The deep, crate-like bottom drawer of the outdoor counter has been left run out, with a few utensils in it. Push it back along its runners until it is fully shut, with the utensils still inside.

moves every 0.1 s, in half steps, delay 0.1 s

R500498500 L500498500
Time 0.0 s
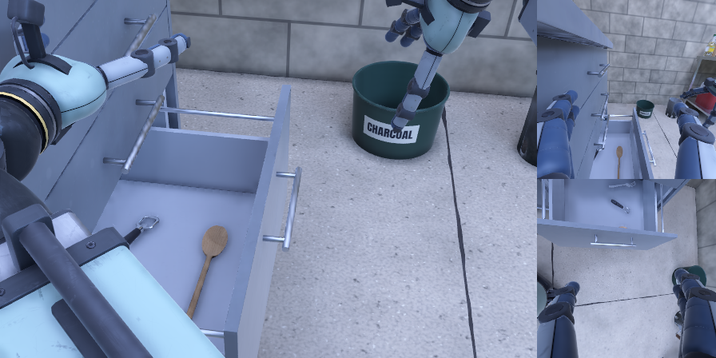C540 R542607435471590532511470595126t500425646i512574647m488574647e566558392 L458574396521507598598497479126t500575645i512426647m488426647e462572317

R499508499501496501500
R497524500504488501500
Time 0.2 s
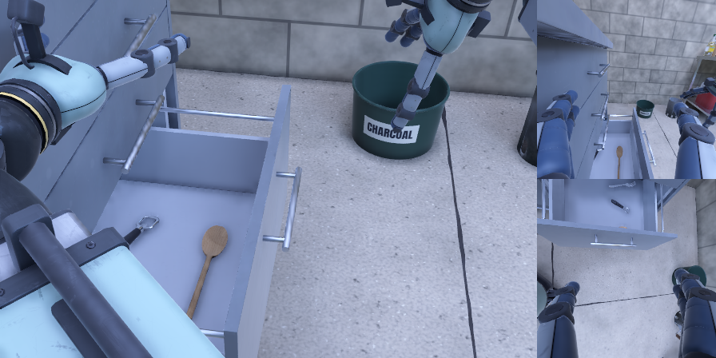C540 R542607435471590532511469595126t500425646i512574647m488574647e566558392 L458574396521507598598497479126t500575645i512426647m488426647e462572317

R496548499510478504500
R493570499513468507500
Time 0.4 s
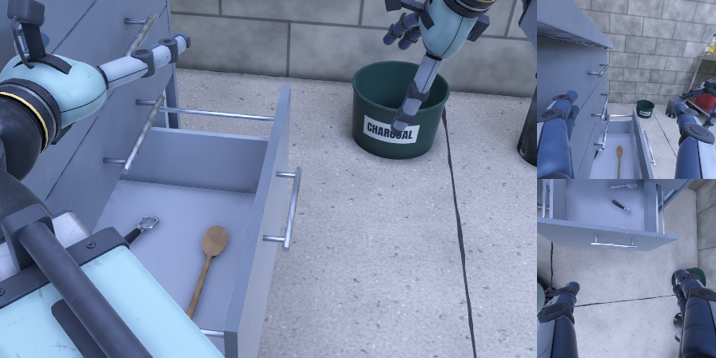C540 R542610435468589532506468594126t500425646i512574647m488574647e566560391 L458574396521507598598497479126t500575645i512426647m488426647e462572318

R491588497517462508500
R490600499517456508500
